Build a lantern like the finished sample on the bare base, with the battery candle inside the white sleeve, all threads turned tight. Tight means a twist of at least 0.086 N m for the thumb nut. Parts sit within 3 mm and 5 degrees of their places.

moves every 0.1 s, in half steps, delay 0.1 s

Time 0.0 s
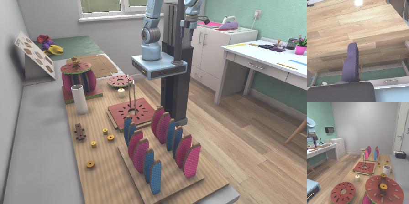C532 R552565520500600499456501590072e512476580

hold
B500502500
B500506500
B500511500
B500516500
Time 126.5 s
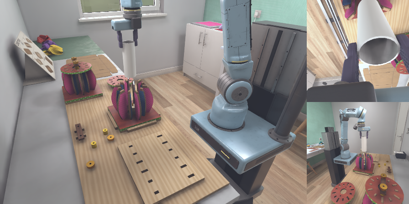C532 R481550436499600501410500456049e561491425

R500504498
R500508498
R500512500
R500518500
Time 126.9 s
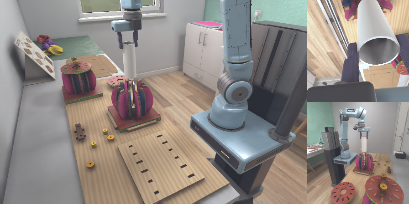C532 R481551436499600501410499456049e561491425

R500536500
R500556500
R500570500
R500576500
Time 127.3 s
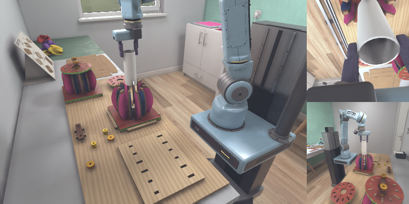C532 R481563436499600501410500456049e559492425

R500578500500500500500
R500578500
R500576500
R500576500
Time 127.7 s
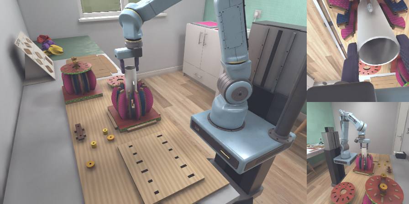C532 R480580436500600501410500456049e553494425

R500572500e466512494
R502564500
R500542500
R500522500
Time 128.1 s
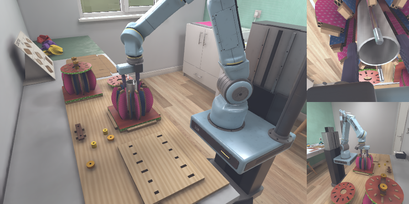C532 R480594436500600501410500456049e546496424

R500508500
R500502500
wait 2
R500502500
R500506500
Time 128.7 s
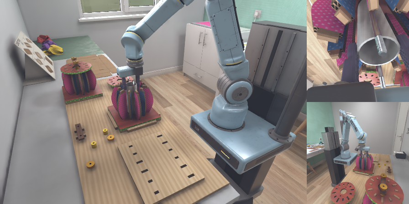C532 R480595436499600501410500456049e546496424

R500508500
R500508500
hold
hold
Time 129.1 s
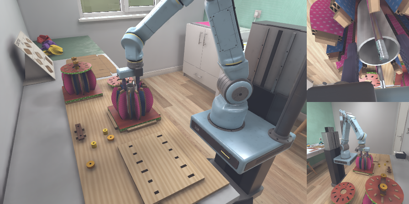C532 R480597436499600501410500456049e545497424

hold
R500506500
R500512500
R500512500
R500508500500500500510
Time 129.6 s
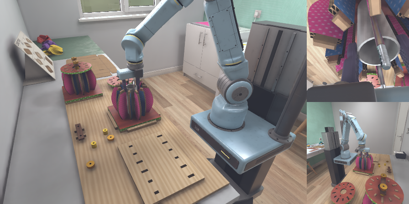C532 R480598436499600501410500456049e544497424

R500506500500500500505
hold
hold
R502498500
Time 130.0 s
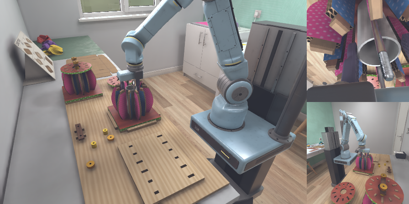C532 R480599436499600501410500456054e543498424

hold
R502494502
R502486502
R502474502
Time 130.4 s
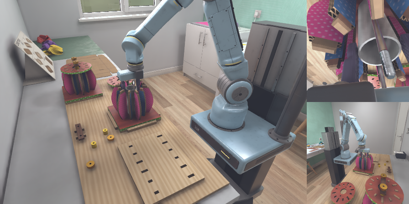C532 R481598436500600501410500456054e544497424

R500454502500502500500
R498442506500508500500
R490452523500526500500
R483476541500546500504
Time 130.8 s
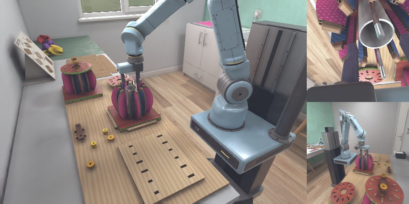C532 R481588437499600501408499461054e549495424

R478492557500562500500
R478498563500572500509
R476500567500574500500
R476500567500574500505
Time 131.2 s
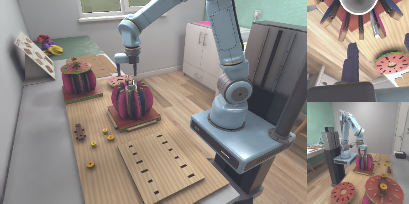C532 R476586450499600500400499508064e543497427

R476500569500576500500
R476500567500576500504
R476500567502574500500e456524505
R476500567502576500500
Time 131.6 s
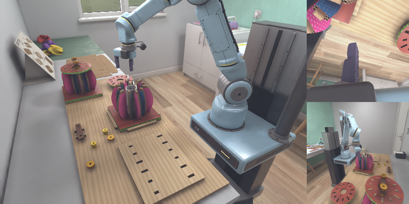C532 R471586465500600500421500562072e534502429

R474502564500574500500
R476502569500574500500
R476500567500574500500
R476500567500576500500
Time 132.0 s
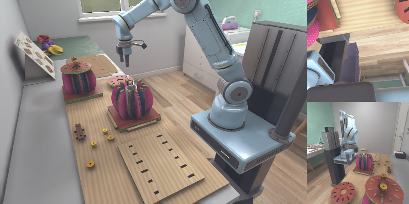C532 R465586480500600501468499595072e524509432

R476504567502574500500
R476512569502574500500
R476534569500576502500
R476560567500574502500e440566528
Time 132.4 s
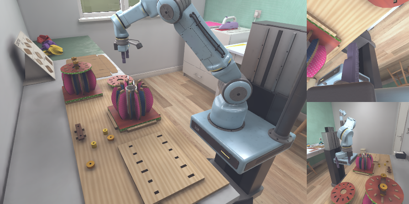C532 R460588494500600501524499597072e514519438

R476582567500576500500
R476594567500574500500
R478592565500572500500
R480582557502564500500
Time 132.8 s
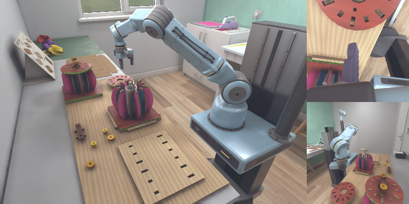C532 R455606509500600500573500568072e501537447

R485558539502544500500
R493530522500524502500
R495510508
R500502502
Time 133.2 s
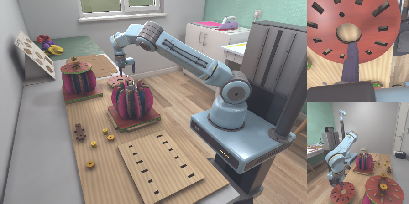C532 R452617516500600501590500544072e497546451

hold
hold
R500506500
R500516500
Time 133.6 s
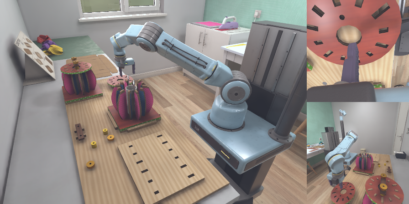C532 R452617517499600501589500545072e497546451

R500532500
R500542500
R500534500
R500520500500500500494
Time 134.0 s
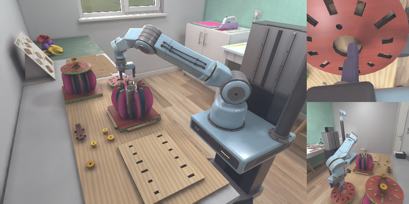C532 R452624517499600501589500545072e495549452

R504510502
R506502502500500500484
R506502502
R504500502
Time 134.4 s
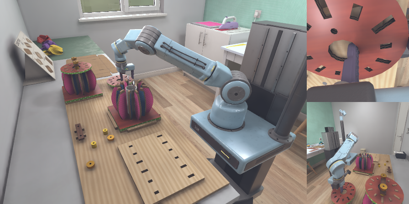C532 R452625517499600501589500545060e496549452

R502492502
R502478500500500500494
R503446490e507474482
R508416474
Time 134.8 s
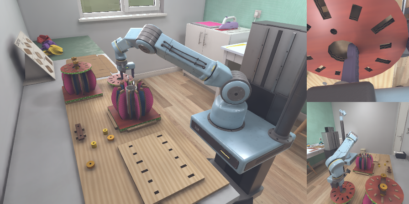C532 R453620517499600501590500545060e496546450

R518398441
R530394412
R535390388500500498500
R538392380
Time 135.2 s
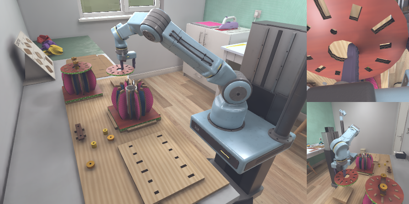C532 R459597499499600501590500544060e505527434

R540400376e572418400
R540412378e576428407
R540442376e578440413
R540470376e577450421
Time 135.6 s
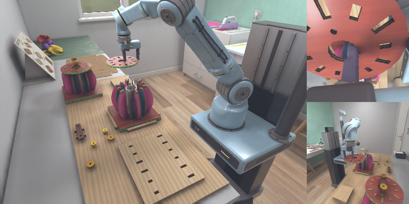C532 R468579472499600501590500544060e522511413

R538490380e575462429
R538498382e572468434
R538504382e572474440
R533508396e563480452
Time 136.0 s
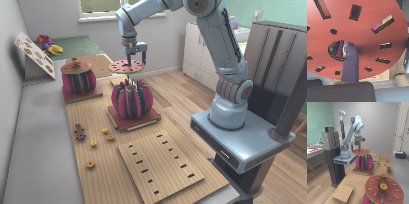C532 R476578446499600501590500544060e538503399

R523516425e540490466
R513522459e517500479
R505516486e503502490
hold
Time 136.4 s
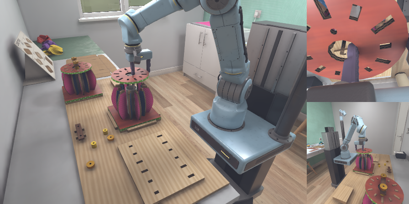C532 R479581435499600500590500544060e544502393

R500500500
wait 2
R500502498
R500504498500498500500
R500506498
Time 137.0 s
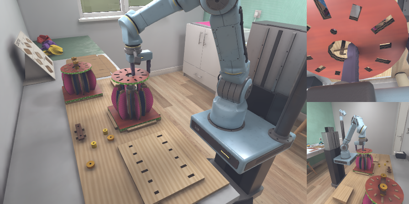C532 R479582435500600500590500544060e544502393

R500508500
R500510500
R500510500
R500508500
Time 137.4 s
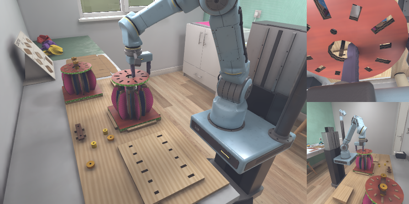C532 R479583435500600500589500545060e543503393

R500508500
R500510500
R500510500
R500508500
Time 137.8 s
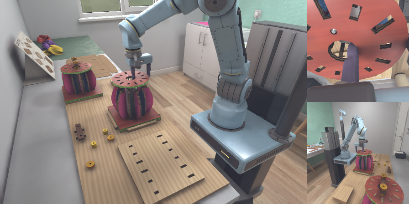C532 R479586435500600500589500545060e542503393

R500508500
R500506500
R500504500
hold
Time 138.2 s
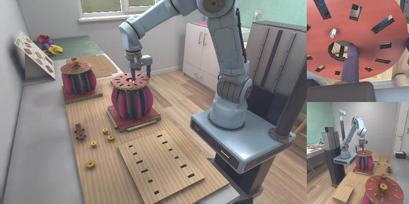C532 R479587435500600500589500545060e541504392

R500504500
hold
R500502500
R500502500
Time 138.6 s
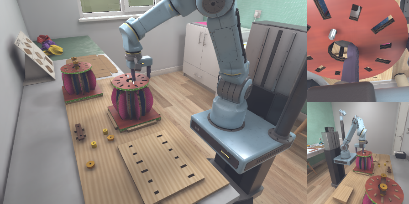C532 R479588435500600500589500545060e541504392

R500502500
R500506500
R500508500
R500510500
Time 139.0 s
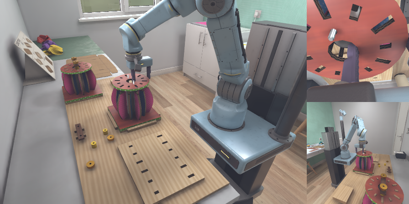C532 R479589435500600500589500545060e540504392

R500510500
R500510500
R500510500
R500510500
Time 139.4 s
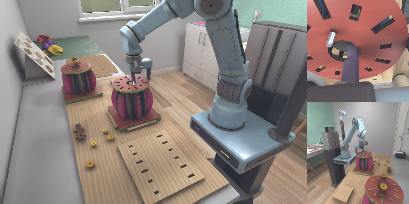C532 R479591435500600500589500545060e539505392

R500510500
R500508500
R500508500
R500510500
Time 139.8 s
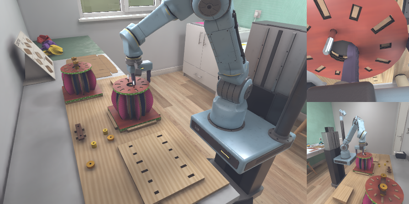C532 R479593435500600500589500545060e538506392

R500510500
hold
hold
R500500500
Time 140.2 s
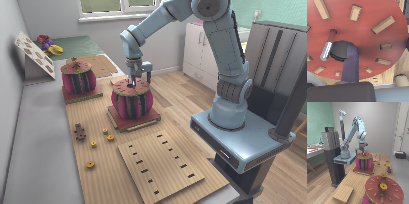C532 R479594435499600500589500545060e538506392

hold
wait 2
R500500500500500500510
R500500500500500500508
hold
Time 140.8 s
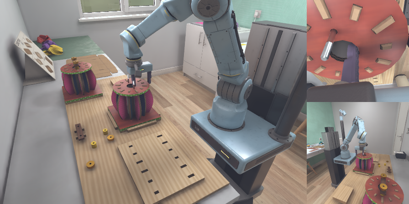C532 R479594435499600500589500545070e538506392

hold
hold
R498498500
R494496498
R496492498
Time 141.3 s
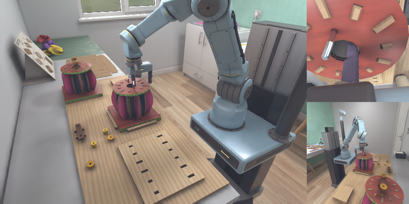C532 R479594435499600500589500545068e538506391

R498484498
R500458500
R500432500
R496414496500502500500
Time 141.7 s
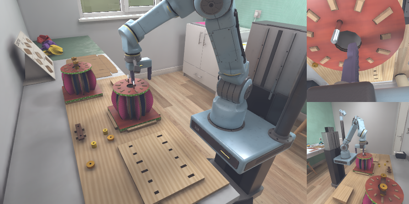C532 R478585435499600500589500545068e542503393

R487416487500504500500
R466440464500510500500
R444468440500516500490e472526462
R427514423500520500500e445548444
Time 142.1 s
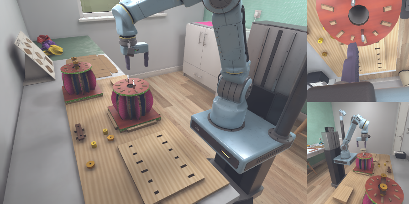C532 R472571427499600501592500538066e543503391

R419548417500524500482e434564438
R419574417500524500500e430576437
R421590415498524500489e430584439
R427596421498522502500
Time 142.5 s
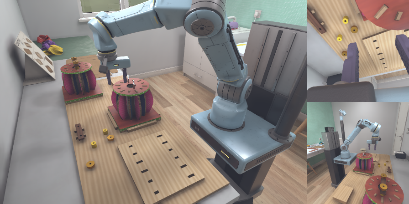C532 R454585409500600501598500521042e528519377

R434600434500518502491
R457598457500512500500
R479598479500506500500
R494592494
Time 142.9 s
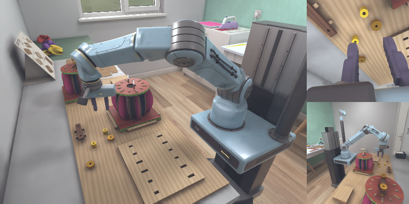C532 R444606398500600501599500511033e518535370

R500584500e481544483
R500558502e487534487
R500532500
R500512500
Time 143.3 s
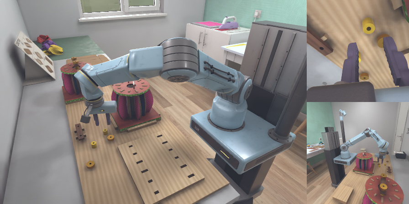C532 R444619398499600501599500511033e515542367

hold
hold
hold
R500500500
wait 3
R502508500
R502520502
